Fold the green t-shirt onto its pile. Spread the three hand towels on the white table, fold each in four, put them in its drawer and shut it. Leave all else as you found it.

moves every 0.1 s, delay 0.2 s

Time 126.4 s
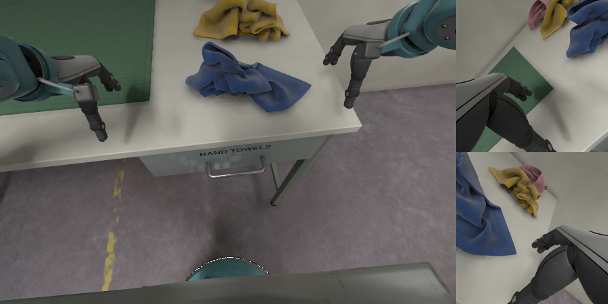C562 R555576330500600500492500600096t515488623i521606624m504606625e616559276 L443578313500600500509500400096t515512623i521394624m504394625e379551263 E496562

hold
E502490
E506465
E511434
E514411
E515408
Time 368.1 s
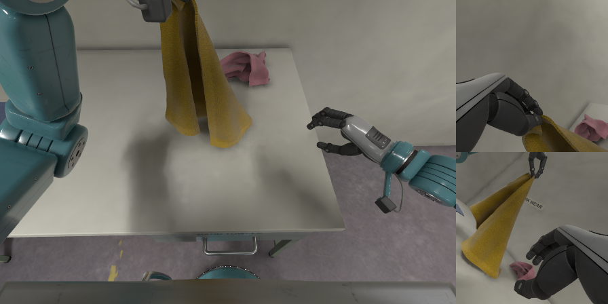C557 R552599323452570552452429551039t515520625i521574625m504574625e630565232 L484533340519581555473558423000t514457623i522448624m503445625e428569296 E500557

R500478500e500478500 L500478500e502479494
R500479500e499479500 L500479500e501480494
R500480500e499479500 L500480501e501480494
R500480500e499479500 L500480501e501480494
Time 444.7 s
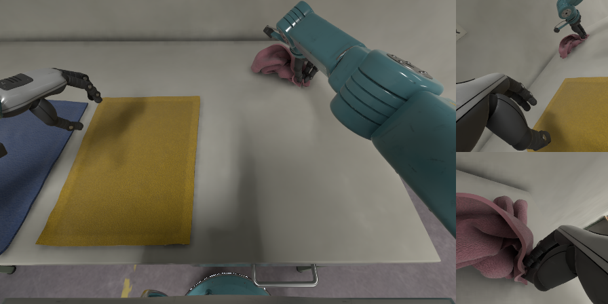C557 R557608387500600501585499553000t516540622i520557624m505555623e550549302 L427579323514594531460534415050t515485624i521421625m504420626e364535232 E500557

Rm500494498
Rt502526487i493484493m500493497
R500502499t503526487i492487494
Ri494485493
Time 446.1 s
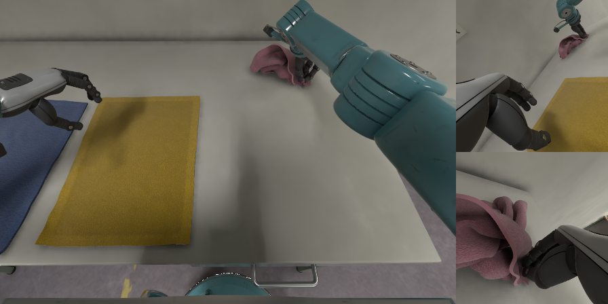C557 R557608387501600501584499554000t514543622i522554625m504555624e551549302 L427578323514594531460534415050t515485624i521421625m504420626e364535232 E500557

R499489498501499499500
R499488498501499499500i498481491
R500488498501499499500
R499488498501498499500t505526487
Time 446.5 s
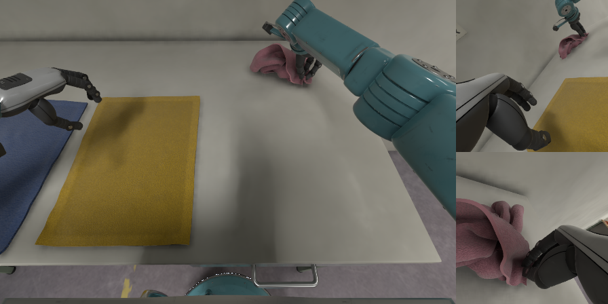C557 R557604386503600502583496555000t514543622i522554625m503554624e559551302 L427578323514594531460534415050t515485624i521421625m504420626e364535232 E500557

R499487498501498498500i500480491
R499487497m502492496
R498486496501497498500
R497485495502495498500t504527487m501491496
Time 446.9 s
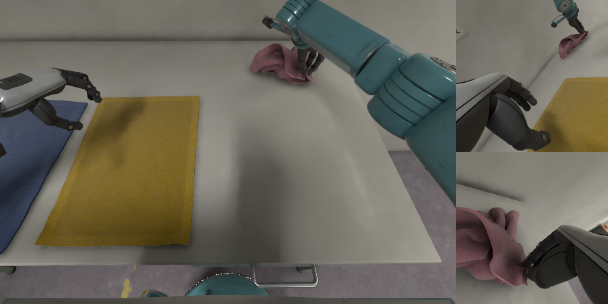C557 R557599385505600504582494557000t513543622i520554625m503554624e564550302 L427578323514594531460534415050t514485624i521421625m504420626e364535232 E500557

R498483493502494497500
R496480490502494497500
R495478487503493497500t504527486m501490495
R494478486503493497500i495480490
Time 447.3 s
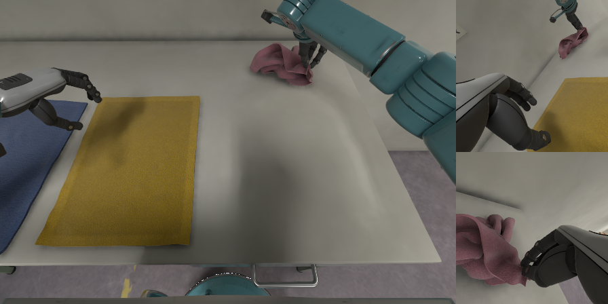C557 R556593383508599507578489561000t515544623i524554625m504554625e571550301 L427578323514594531460534415050t514485624i521421625m504420626e364535232 E500557

R494478485502493497500e519492496
R494478485502493497500
R495479485502493497500
R495482487502493497500
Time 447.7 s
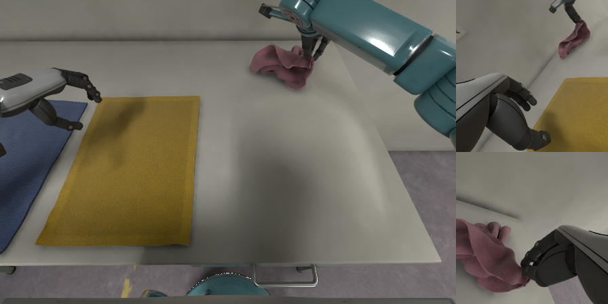C557 R553582377512598513570482569000t515544623i524554625m504554625e579548300 L427578323514594531460534415050t514485624i521421625m504420626e364535232 E500557

R496486490502493497500
R497489492502494498500
R499494496501496499500
R499498499
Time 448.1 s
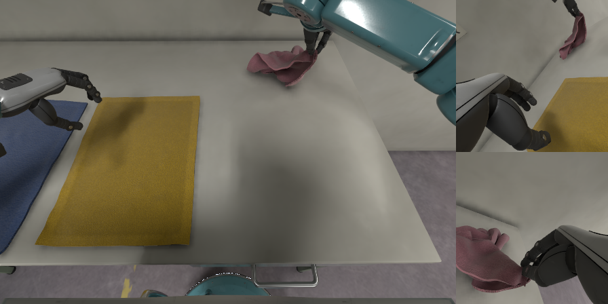C557 R552575372515597518561477575000t515544623i524554625m504554625e585546298 L427579323514594531460534415050t515485624i521421625m504420626e364535232 E500557

R500500500500500500500
R500500500
hold
hold
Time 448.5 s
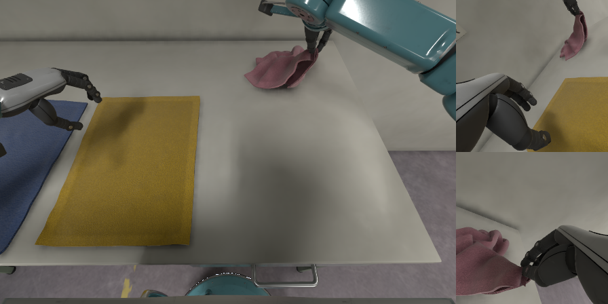C557 R551574371515597519560476576000t515544623i524554625m504554625e586545298 L427579323514594531460534415050t515485624i521421625m504420626e364535232 E500557

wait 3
R500500499 L501500500m500501500
R500501495499497500500 L504500502499501500500
R500503489498494501500 L508501504498503501500i500501500
R501504484498493501500 L510501505497504502500
R501505482498493501500 L512501505497504502500t501500500
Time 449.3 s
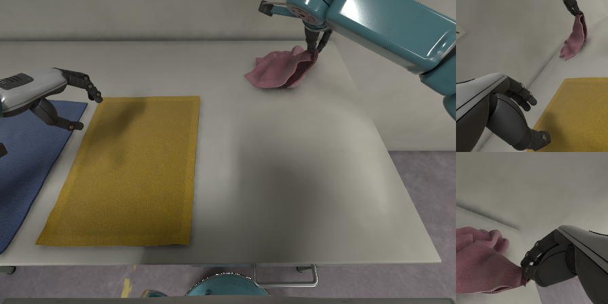C557 R551574370515597519559476577000t515544623i524554625m504554625e587545297 L428579323514594531460534415050t515485624i521421625m504421626e364536233 E500557

R500505480497493502500 L514500505497504501500
R500505479497493502500e518501490 L515501506497504501500t500499500m500501500
R501506477497493501500 L516501506497504502500t500499500e506514522
R501506477497493501500 L517501506498504502500e507515522
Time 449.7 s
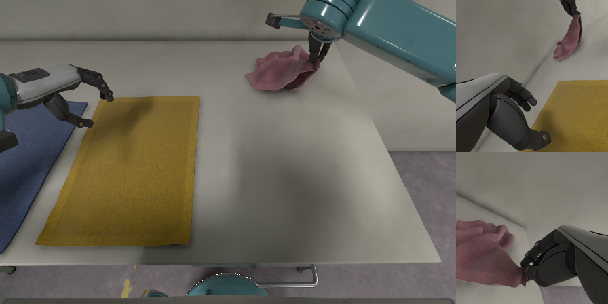C557 R551576364512598518552479583000t515544623i524554625m504554624e594548294 L432579325514596526455530416049t515485624i521421625m504421626e365540240 E500557

R500506477497493502500 L517501507498504501500i500501500e508515521
R500505477497492502500 L516501507497504501500e508512521
R500505477497492501500 L516501505497504502500t500499500
R500506477497493501500 L516501505497504502500
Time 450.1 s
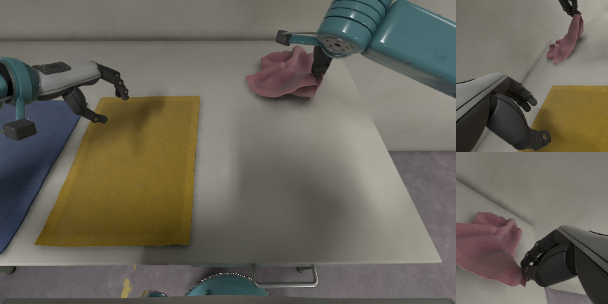C557 R551578353507599515542484589000t515544623i524554625m504554624e601548289 L440579328513597521449525418048t515485624i521422625m504422625e368546249 E500557

R500504478497493501500 L517501505498504502500
R501505477497493501500 L517502505498505502500
R501505476497492501500 L517502506498505502500
R500505475497492500500 L518502505498505501500
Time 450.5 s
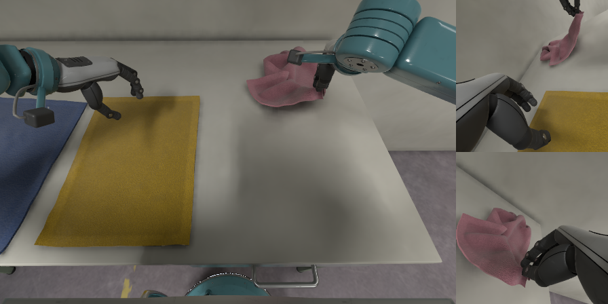C557 R551580343504599512532488594000t515544623i524554625m504554624e608550285 L447580330512598516443520420047t515484624i521422625m504422625e372549258 E500557

R500504475497492500500e512497488 L519502505498505501500
R500504475496492501500 L519502505498505502500
R500504476496493501500 L519503505498505502500
R500505477497493501500 L517503504498505502500
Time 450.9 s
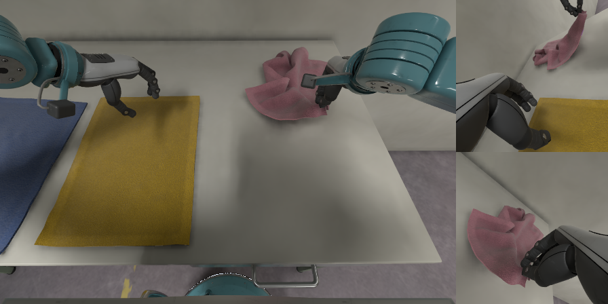C557 R551582334503600509522491597000t515544623i524554625m504554624e613550279 L453581332511599513437517424047t515484624i521422625m504422625e377552266 E500557

R500504480497492500500 L516501504499505502500
R501504482497492500500 L514501503499505502500
R500503485497492501500 L512502503498505501500
R500502488497493501500 L509501503498505501500
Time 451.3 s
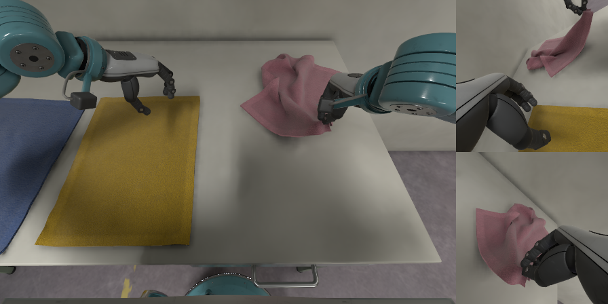C557 R551584323501600505511495599000t515544623i524554625m504554624e618550274 L461582334508599509432512428047t515484624i521422625m504422625e383554273 E500557

R500500494498496500500
R500500498499498500500
hold
hold
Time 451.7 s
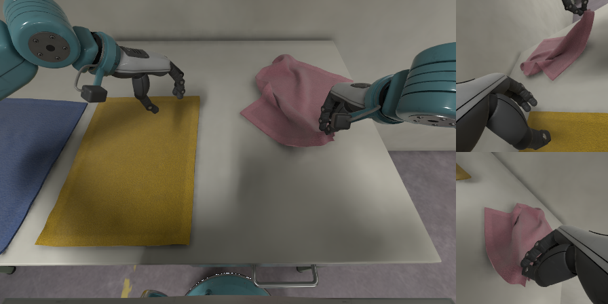C557 R552585317500600500500500600000t516544623i524554625m504554624e621549271 L465582335507600506426509433047t515484624i521422625m504422625e386554277 E500557

hold
hold
hold
L510503504499504501500i500501500m500501500
L521506508499509502500
